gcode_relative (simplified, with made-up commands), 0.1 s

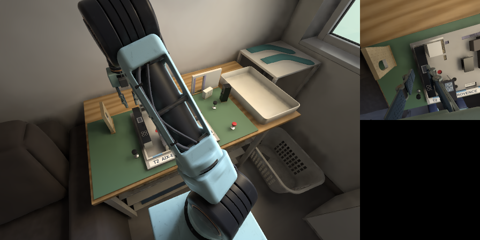R 579 137 198, 0 -1 -100, 5 -100 1, 35. Base. Camera -9 108 730, 58 -22 -78, -36 -93 0

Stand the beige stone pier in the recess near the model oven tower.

G91 G1 X6.5 Y20.7 Z7.5
